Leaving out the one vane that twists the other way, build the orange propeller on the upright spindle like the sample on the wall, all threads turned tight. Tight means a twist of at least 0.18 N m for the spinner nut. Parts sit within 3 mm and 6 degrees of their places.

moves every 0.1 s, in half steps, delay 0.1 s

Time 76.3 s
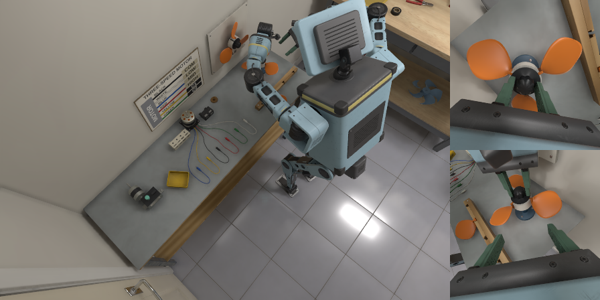C567 R576821546431569478469500595088e689771552 L544831536500600500517500401040e527781461

L500500500500386500500
L500500500500382500500
L500500500500380500500
L500500500500380500500
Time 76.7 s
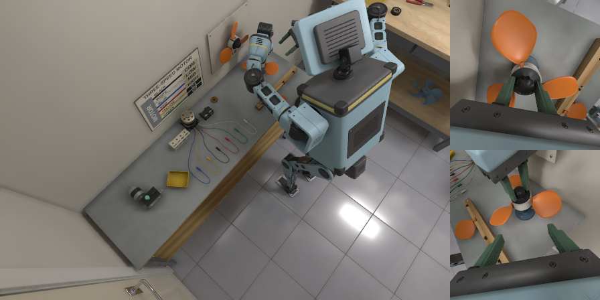C567 R576821546431569478469500595088e689771552 L544831536500600500586500449040e528782461

L500500500500382500500
L500502500500396500500
L500502500500440500500
L500500500500480500500
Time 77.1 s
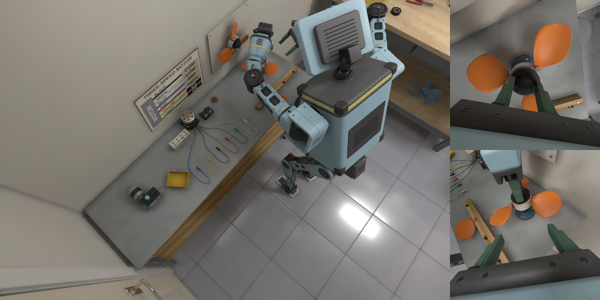C567 R576821546431569478469500595088e689771552 L544831536500600500595500530040e528783461

hold
hold
L500500500500550500484
L500500500500600500500
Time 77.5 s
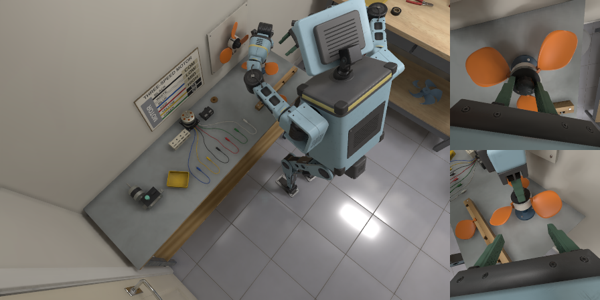C567 R576821546431569478469500595088e689771552 L544831536500600500592500539040e528784461

L500500500500618500500
L500500500500620500500
L500500500500620500500
L500500500500618500500
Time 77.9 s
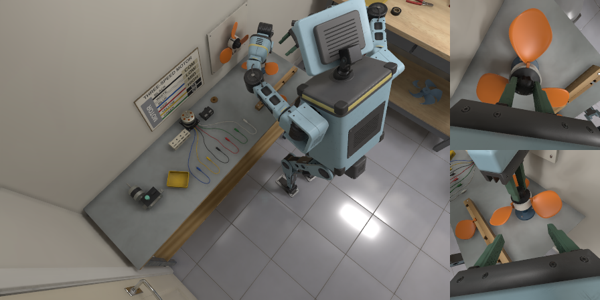C567 R576821546431569478469500595088e689771552 L545831536500600500592500460032e527782461

L500500500500616500500
L500500500501614498500
L500500500501616498500
L500500500500616500500
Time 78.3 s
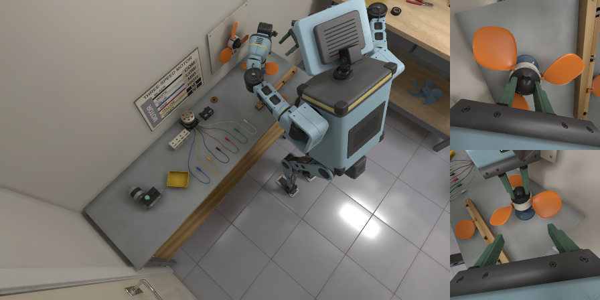C567 R576821546431569478469500595088e689771552 L545831536500600500529499404032e527781461

L500500500502614501500
L499500502502614501500
L499500502502612501500
L499500502502614501500
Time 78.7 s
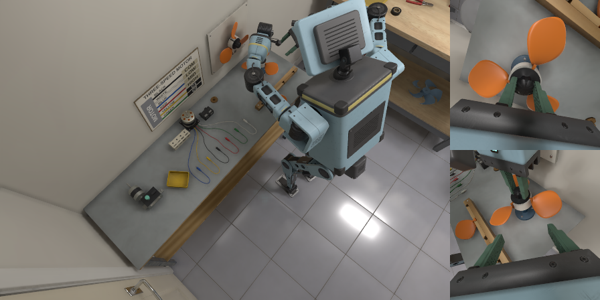C567 R576821546431569478469500595088e689771552 L545831536500600499447499415032e527780461

L499500502502616501500
L499500502501616498500
L499500502501588498500
L499500502500540500500
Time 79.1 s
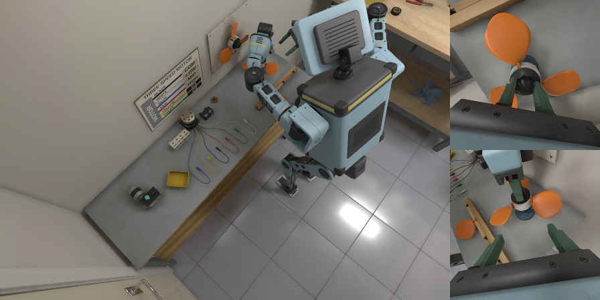C567 R576821546431569478469500595088e689771552 L544831535500600499401500485032e527779461

L499500502502510501500
hold
hold
L499500502500490500510
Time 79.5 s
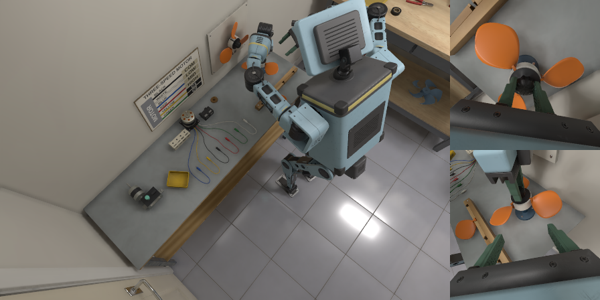C567 R576821546431569478469500595088e689771552 L544831535500600499400500504032e527779461

L499500502500450500508
L500500500500406500500
L501500498500388500500
L500500500500386500500e499512497
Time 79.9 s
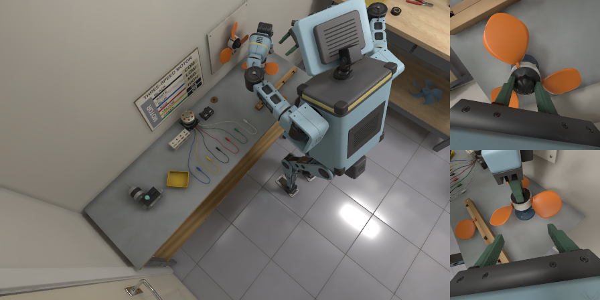C567 R576821546431569478469500595088e689771552 L544831536500600499405500468040e527779461

L500500500500386500500
L500502500500386500500
L500500500500386500500
L500500500500386500500
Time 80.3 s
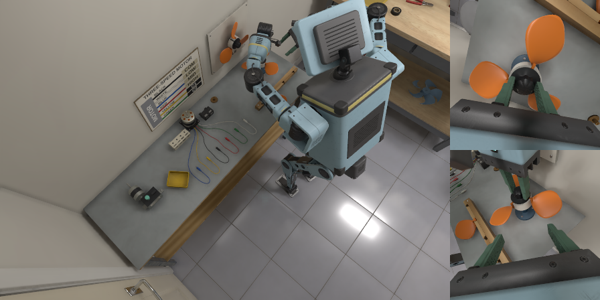C567 R576821546431569478469500595088e689771552 L544831536500600500462500408040e527781461

L500500500500386500500
L500500500500386500500
L500500500500384500500
L500500500500382500500
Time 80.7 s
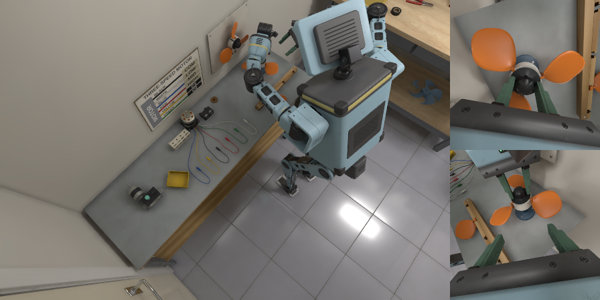C567 R576821546431569478469500595088e689771552 L544831536500600500544500410040e527782461

L500500500500382500500
L500500500500382500500
L500500500500380500500
L500500500500382500500
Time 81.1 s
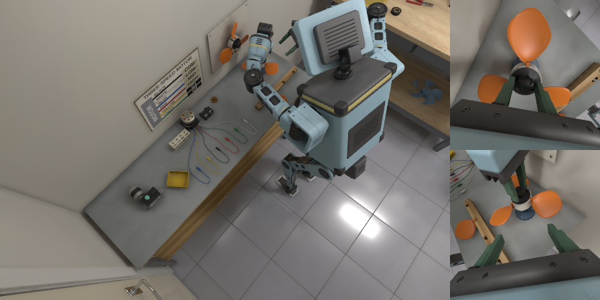C567 R576821546431569478469500595088e689771552 L544831536500600500597500478040e527783461

L500500500500412500500
L500500500500458500500
hold
hold
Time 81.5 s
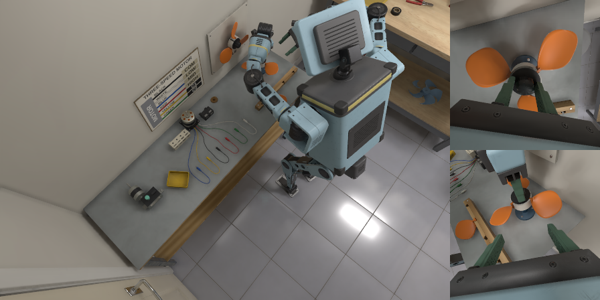C567 R576821546431569478469500595088e689771552 L544831536500600500592500539040e527783461

L500500500500510500483
L500500500500550500500
L500500500500594500500
L500500500500616500500
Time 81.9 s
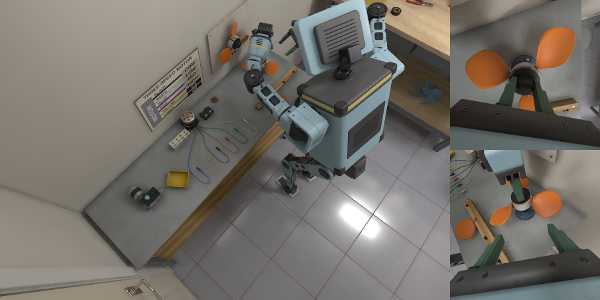C567 R576821546431569478469500595088e689771552 L544831536500600500597500524032e527783461

L500500500500620500500
L500500500500620500500
L500500500500618500500
L500500500500616500500
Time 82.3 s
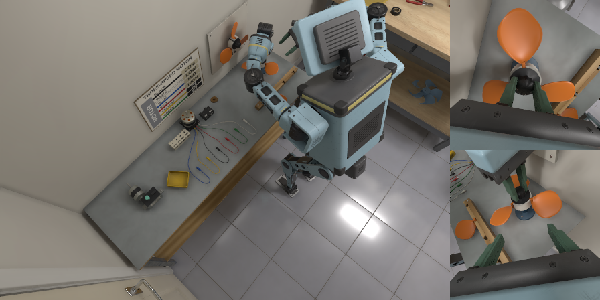C567 R576821546431569478469500595088e689771552 L545831536500600500581500441032e527782461

L500500500502614501500
L500500500502614501500
L500500500500614500500
L499500502500614500500
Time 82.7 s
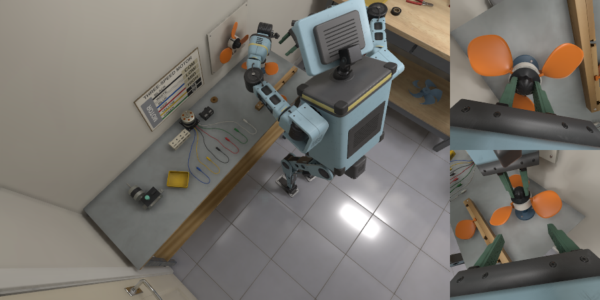C567 R576821546431569478469500595088e689771552 L545831536500600499508499400032e527780461

L499500502503614499500
L499500502503614499500
L499500502500614500500
L499500502501614498500
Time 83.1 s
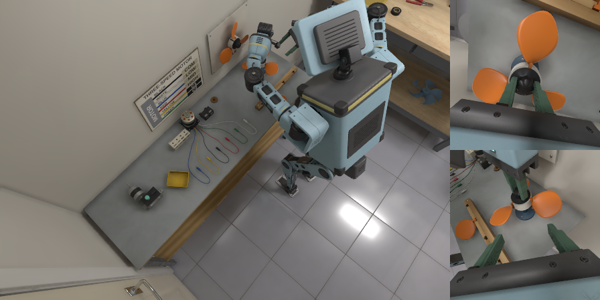C567 R576821546431569478469500595088e689771552 L545831535500600499430499429032e527780461

L499500502503618499500
L499500502503588499500
L499500502501540498500
L499500502500510500500
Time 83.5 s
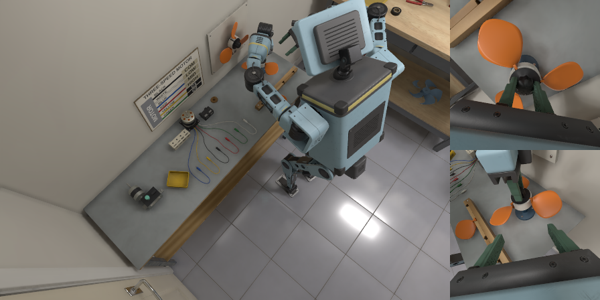C567 R576821546431569478469500595088e689771552 L544831535500600499400500499032e527779461

hold
L499500502501498498510
L499500502500468500508
L500500500500420500500
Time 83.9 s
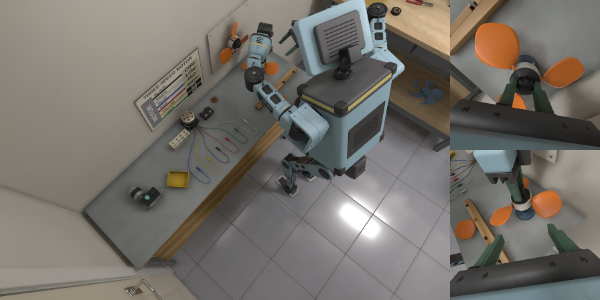C567 R576821546431569478469500595088e689771552 L544831536500600499400500503035e527779461

L503500499500392500500
L500500500500386500500e502512501
L500500500500386500500
L500502500500386500500
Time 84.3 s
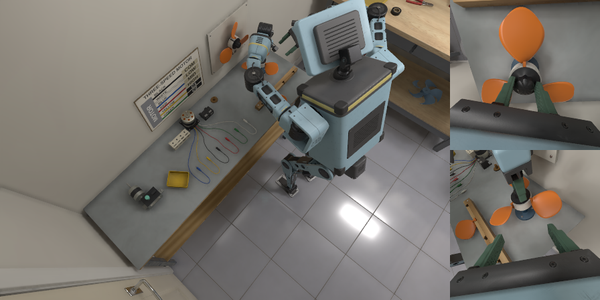C567 R576821546431569478469500595088e689771552 L544831536500600500422500438040e527780461

L500500500501386498500
L500500500501386498500
L500500500500388500500
L500500500498388499500
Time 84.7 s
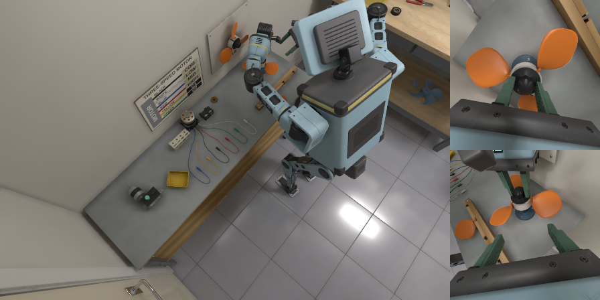C567 R576821546431569478469500595088e689771552 L544831536501600500495500400040e527781461

L500500500498384499500
L500500500500382500500
L500500500500382500500
L498500499500382500500
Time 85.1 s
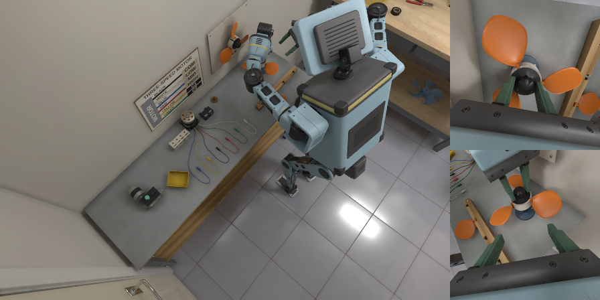C567 R576821546431569478469500595088e689771552 L545831536500600500572500431040e527782461

L500500500500394500500
L500500500500438500500
hold
hold
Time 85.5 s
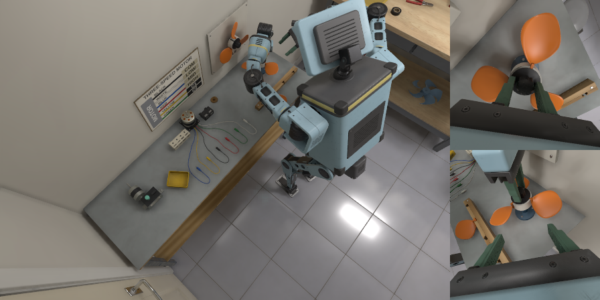C567 R576821546431569478469500595088e689771552 L544831536500600500600500494040e527783461

L500502500500550500484
L500502500500600500500
L500500500500618500500
L500498500502618501500
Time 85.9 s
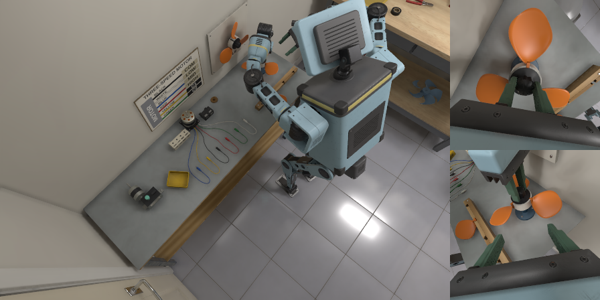C567 R576821546431569478469500595088e689771552 L545831536501600500592499460032e527782461

L500498500502618501500
L500498500502616501500
L500498500502614501500
L500498500502614501500
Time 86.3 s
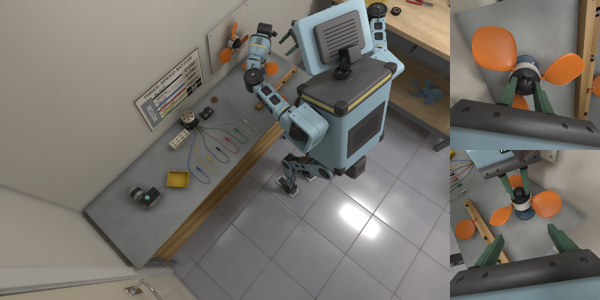C567 R576821546431569478469500595088e689771552 L545831536501600500528499404032e527781461

L500498500502614501500
L500498500502612501500
L499498502502614501500
L499498502502616501500
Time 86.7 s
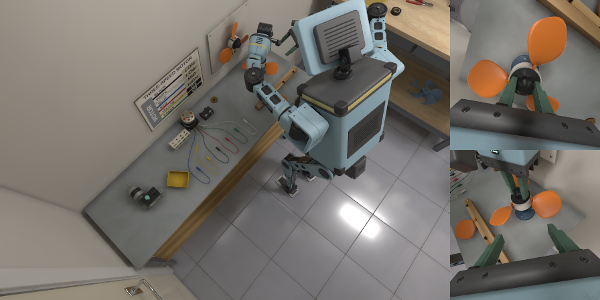C567 R576821546431569478469500595088e689771552 L544831536500600499447499415032e527780461

L500498500503614499500
L500498500501618498500
L500498500500588500500
L500498500500540500500
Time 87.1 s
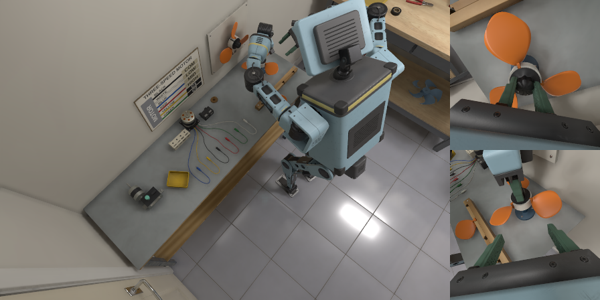C567 R576821546431569478469500595088e689771552 L544831536500600499401500486032e527779461

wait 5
L500496500
hold
hold
L500496500500450500510
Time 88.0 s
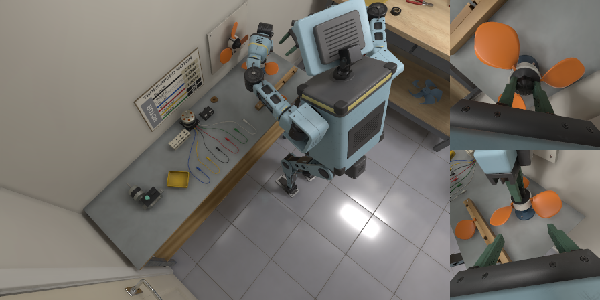C567 R576821546431569478469500595088e689771552 L544831536500600499400500503032e527779461

L500496500500402500508
L500498500500386500500
L500502500501384498500
L500502500501384498500
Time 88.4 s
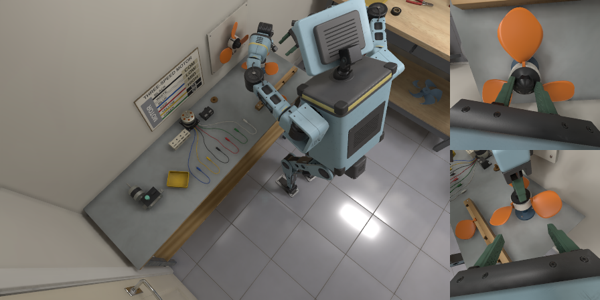C567 R576821546431569478469500595088e689771552 L544831536500600500420500440040e527779461

L500502500498386499500e504512502
L500500500498388499500
L500500500500388500500
L498500499500386500500
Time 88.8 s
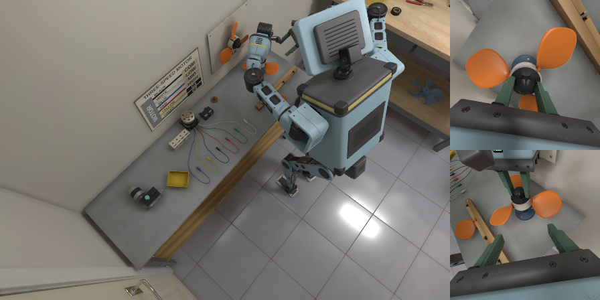C567 R576821546431569478469500595088e689771552 L544831536501600500493500400040e527781461

L500500500500386500500
L500500500500386500500
L500500500500382500500
L500500500500380500500
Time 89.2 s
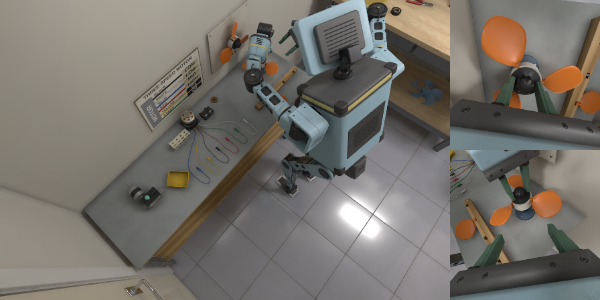C567 R576821546431569478469500595088e689771552 L544831536500600500571500429040e527782461

L500500500500382500500
L500500500500412500500
L500500500500460500500
hold
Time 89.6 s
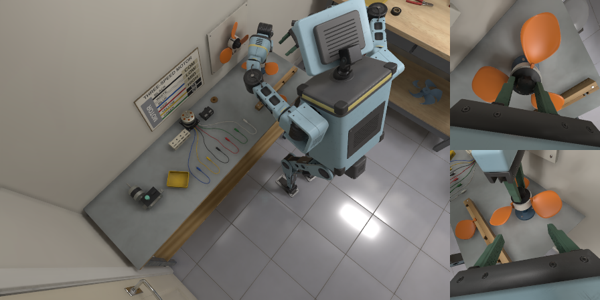C567 R576821546431569478469500595088e689771552 L544831536500600500600500494040e527783460

hold
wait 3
L500502500
hold
hold
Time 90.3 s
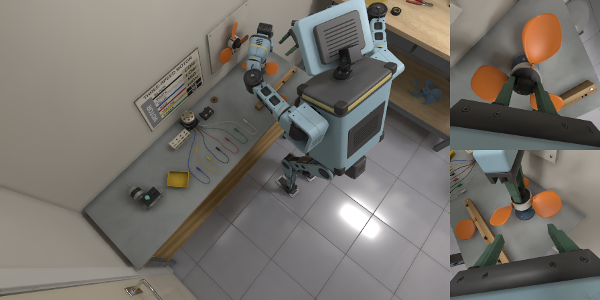C567 R576821546431569478469500595088e689771552 L544831536500600500600500495040e527783461

hold
L500500500500548500483
L500500500500598500500
L500498500500618500500
L500498500500618500500
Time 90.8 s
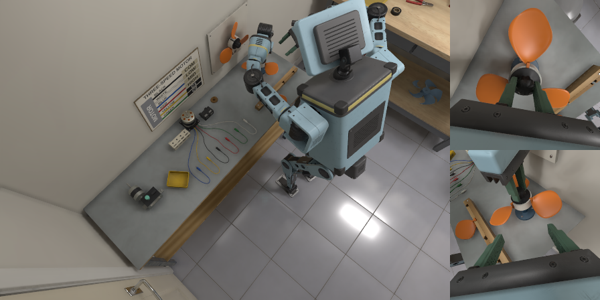C567 R576821546431569478469500595088e689771552 L545831536500600500592500460032e527782461

L500498500500618500500
L500498500500614500500
L498498499500614500500
L498498499502616501500
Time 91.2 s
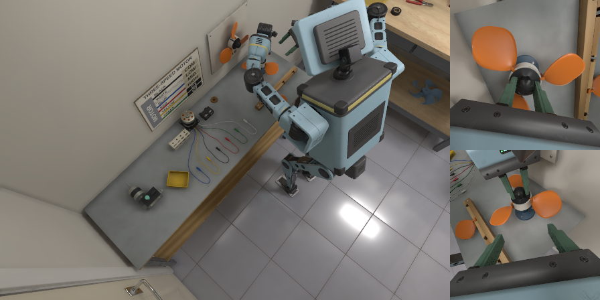C567 R576821546431569478469500595088e689771552 L545831536501600500529499404032e527781461

L500498500502614501500
L499498502502612501500
L499498502502614501500
L499498502502614501500
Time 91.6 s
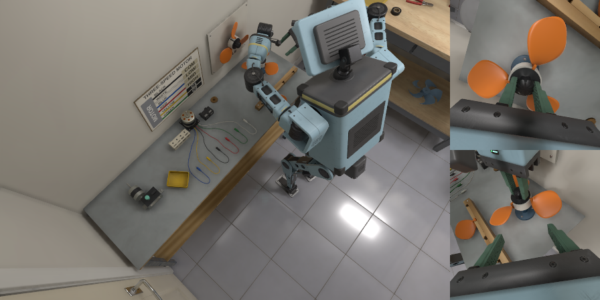C567 R576821546431569478469500595088e689771552 L545831536500600499447499415032e527780461

L499498502503616499500
L499498502503618499500
L499498502503588499500
L499498502501540498500
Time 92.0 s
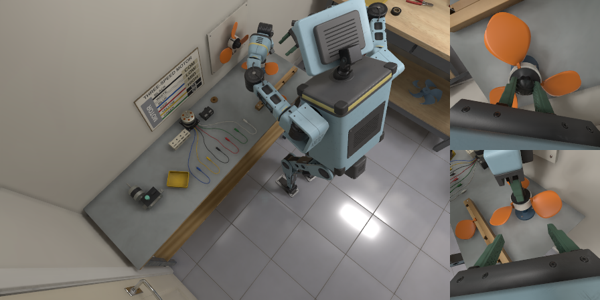C567 R576821546431569478469500595088e689771552 L544831535500600499401500486032e527779461

hold
hold
L499498502501492498510
L499498502501454498508
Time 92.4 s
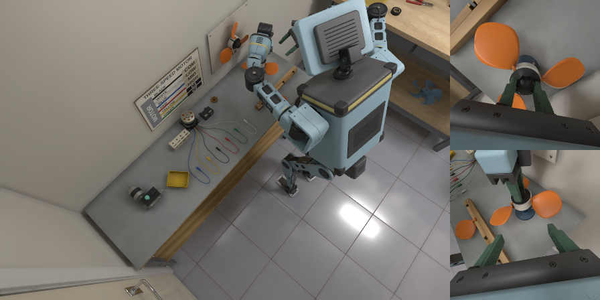C567 R576821546431569478469500595088e689771552 L544831535500600499400500503032e527779461

L500498500501412498500
L501502498500392500500
L500502500500390500500
L500500500500392500500e500512500
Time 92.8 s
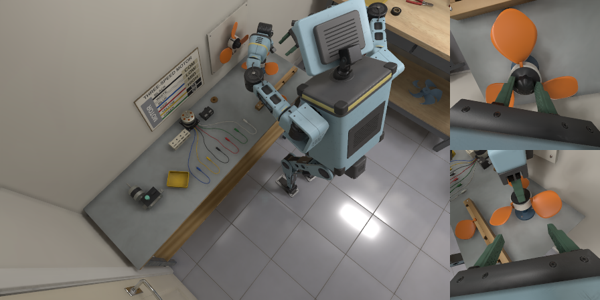C567 R576821546431569478469500595088e689771552 L544831536500600499413500451040e527779461

L500500500500392500500
L500502500500390500500
L500500500500390500500
L500500500500392500500
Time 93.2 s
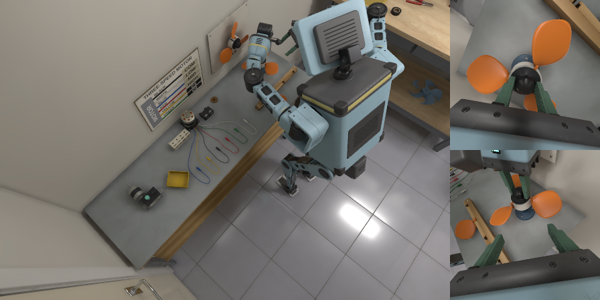C567 R576821546431569478469500595088e689771552 L544831536500600500476500403040e527781461

L500500500500392500500
L500500500501390498500
L502500501501390498500
L500500500500390500500
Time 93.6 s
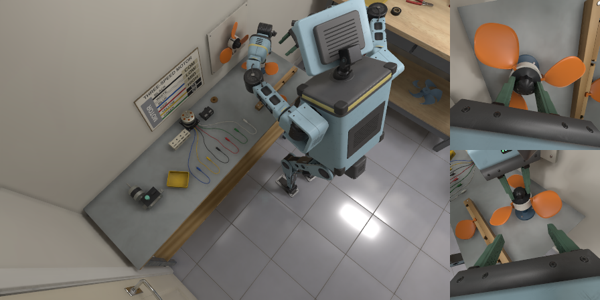C567 R576821546431569478469500595088e689771552 L544831536500600500554500416040e527782461

L500500500498398499500
L500500500500436500500
L500500500500476500500
hold
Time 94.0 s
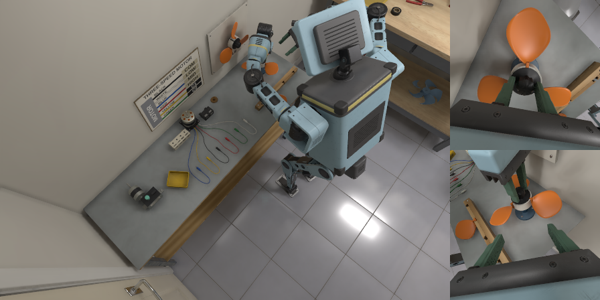C567 R576821546431569478469500595088e689771552 L544831536500600500595500469040e527783461

hold
L500500500500546500484
L500500500500592500500
L500498500502610501500
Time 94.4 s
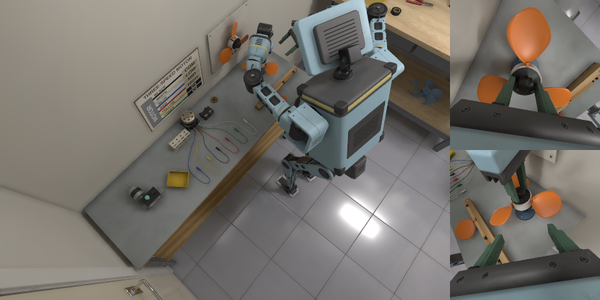C567 R576821546431569478469500595088e689771552 L544831536500600500591500459035e527783461

L500498500502610501500
L500498500502610501500
L500498500502610501500
L500498500502610501500
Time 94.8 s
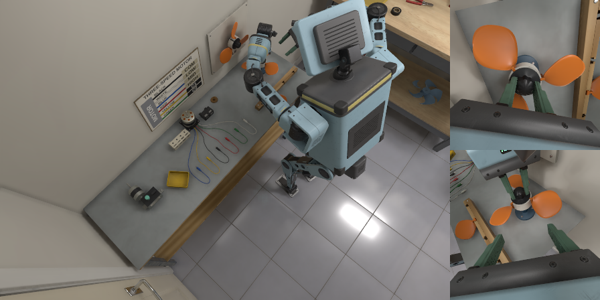C567 R576821546431569478469500595088e689771552 L545831536501600500532499405032e527781461

L500498500502610501500
L500498500502610501500
L499498502502610501500
L499498502502610501500
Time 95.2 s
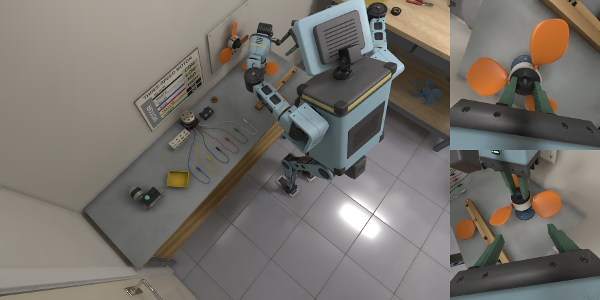C567 R576821546431569478469500595088e689771552 L544831536500600499452499412032e527780461

L500498500503610499500
L500498500503610499500
L500498500500604500500
L501500498500568500500
